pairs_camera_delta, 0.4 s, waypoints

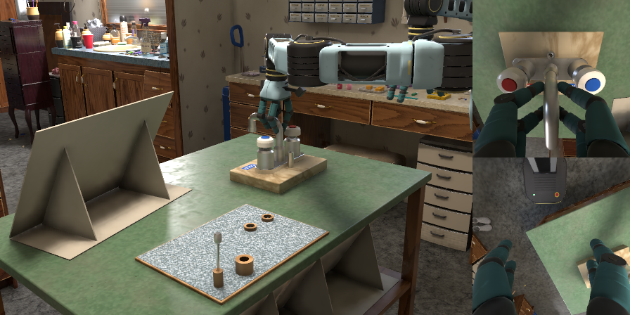R 454 -163 1288, 3 95 32, -90 16 -40, 112, tips 19 -66 131, 19 66 131, -19 66 131, -19 -66 131. L 106 -87 1416, -2 93 36, -65 26 -71, 16, tips 19 16 130, 19 -17 131, -19 -6 128, -19 6 128. Base. Camera 1356, -3 -95 -32

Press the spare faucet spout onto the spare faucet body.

R: position x=+0 y=+0 z=+0 rotation rx=-0.1 ry=+0.0 rz=+0.0 | L: position x=+1 y=-2 z=-1 rotation rx=-0.1 ry=+0.0 rz=+0.0 grip=+20 thumb thumb_x=+0 thumb_y=+11 thumb_z=+0 index index_x=+0 index_y=-8 index_z=+0 middle middle_x=+0 middle_y=-17 middle_z=+2 ring ring_x=+0 ring_y=+19 ring_z=+2 | base forward=+0 left=+0 turn_left=+0.0
